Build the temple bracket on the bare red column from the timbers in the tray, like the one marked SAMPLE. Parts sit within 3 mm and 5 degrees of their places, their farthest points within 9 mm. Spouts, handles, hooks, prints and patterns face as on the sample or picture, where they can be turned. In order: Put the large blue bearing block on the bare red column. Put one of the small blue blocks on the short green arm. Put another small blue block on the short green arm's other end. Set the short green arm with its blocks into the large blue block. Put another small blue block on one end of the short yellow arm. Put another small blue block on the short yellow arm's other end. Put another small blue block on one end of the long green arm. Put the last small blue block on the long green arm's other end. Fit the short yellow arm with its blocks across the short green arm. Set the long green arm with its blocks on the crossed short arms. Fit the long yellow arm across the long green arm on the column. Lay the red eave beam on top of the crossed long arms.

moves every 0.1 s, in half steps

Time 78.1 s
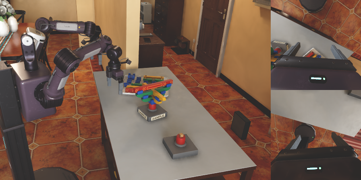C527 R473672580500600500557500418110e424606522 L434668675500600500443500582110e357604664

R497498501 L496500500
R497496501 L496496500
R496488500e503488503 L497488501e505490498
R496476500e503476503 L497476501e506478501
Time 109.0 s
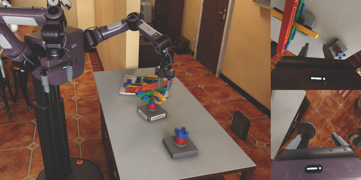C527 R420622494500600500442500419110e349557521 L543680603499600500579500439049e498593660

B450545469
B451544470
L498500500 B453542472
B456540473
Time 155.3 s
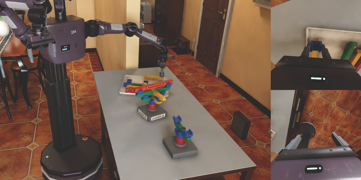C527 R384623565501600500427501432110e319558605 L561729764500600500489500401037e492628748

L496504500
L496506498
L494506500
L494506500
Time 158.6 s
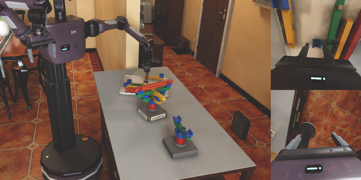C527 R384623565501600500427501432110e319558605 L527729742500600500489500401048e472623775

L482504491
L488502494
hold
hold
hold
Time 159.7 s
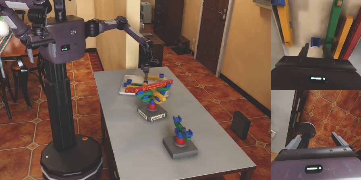C527 R384623565501600500427501432110e319558605 L526730740500600500488500401048e472623775

L496512502
L498528502
L500530500
L500528500
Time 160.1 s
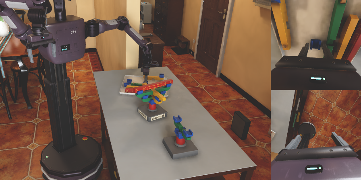C527 R384622565501600500427501432110e319558605 L526736740500600500489500401048e474623773

L498520500500498498500
L496510500500498498460
L496504502500500500460
L496502502500500500460
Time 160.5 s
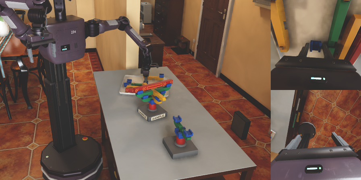C527 R384622565501600500427501432110e319558605 L526739741500600500489500401048e476623771

L498500500
L498498500500500500460
L498498500500500500490
L498498500500500498490
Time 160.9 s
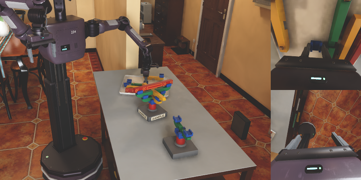C527 R384623565501600500427501432110e319558605 L526739741500600500489500401037e476623771

L498498500500500498490
hold
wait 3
L498484502
L498470508
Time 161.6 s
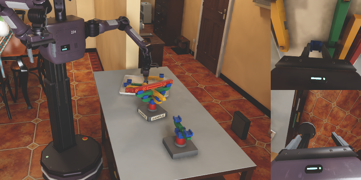C527 R384623565501600500427501432110e319558605 L526738741501600500489500401037e475623772

L497456526
L498448546500502500500
L500456568e461504529
L501470584500502500500
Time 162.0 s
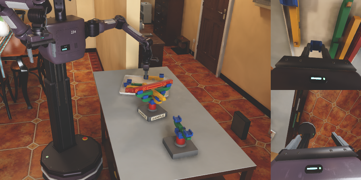C527 R384623565501600500427501432110e319558605 L526728751501600500489500401037e467623778

L501486580
L500496568502502500500
L500502548502502500500
L499504532
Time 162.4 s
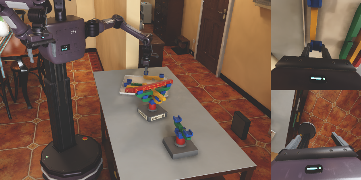C527 R384622565501600500427501432110e319558605 L527727766500600500487500401037e463622781

L497504518
L498504508
L498504504
L498502502
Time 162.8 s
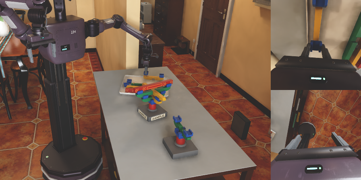C527 R384623565501600500427501432110e319558605 L527728768500600500487500401037e463622781

hold
hold
hold
L496500500
L496502500
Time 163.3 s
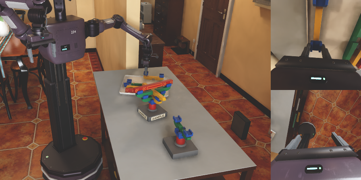C527 R384623565501600500427501432110e319558605 L527729768500600500487500401037e464622781

L496504500498500500500
L498506500
L498506500
L498506500
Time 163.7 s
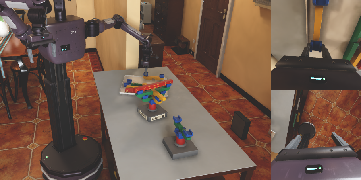C527 R384622565501600500427501432110e319558605 L527730768500600500487500401037e464622780

L500508500
L502510500
L502512500
L502510498
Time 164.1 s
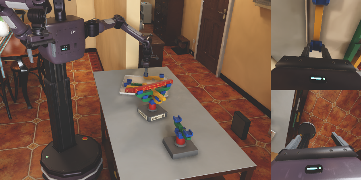C527 R384623565501600500427501432110e319558605 L527732768500600500487500401037e466622779

L502508498
hold
hold
hold
L500504500500500500511
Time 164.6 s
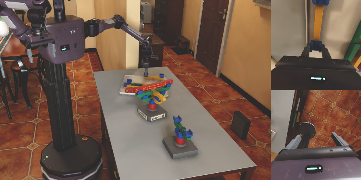C527 R383623565501600500427501432110e320558605 L527732768500600500487500401037e466622779

L498500500
L496498500
hold
hold
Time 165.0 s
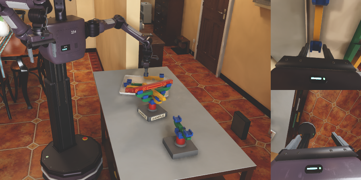C527 R384622565500600500427500432110e319558605 L527732768500600500487500401048e465622780

hold
hold
hold
hold
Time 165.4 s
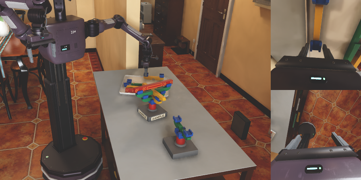C527 R384623565501600500427501432110e319558605 L527732768500600500487500401048e465622780

L498482500
L492464498e482502511
L474464487e471506519
L455472472
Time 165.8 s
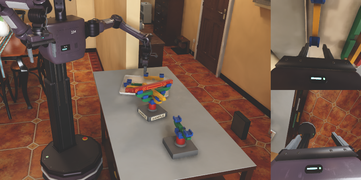C527 R384623565501600500427500432110e319558605 L524726766500600500487500401048e461622782

L431486462500498500500
L418500451
L412510447500498500500e455502518
L412514449e461504515
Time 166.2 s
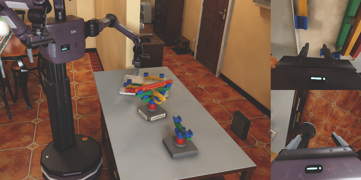C527 R384622565501600500427501432110e319558605 L506727755500600500489500401048e450622787

L422516453498498500500e470500511
L433516462e480498507
L451512472500498502500e490504504
L467506483e496506500
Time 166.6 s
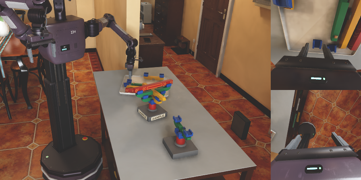C527 R384622565501600500427501432110e319558605 L493730748500600500490500400048e445622789

L480504489e500500500
L488502496
hold
hold
hold
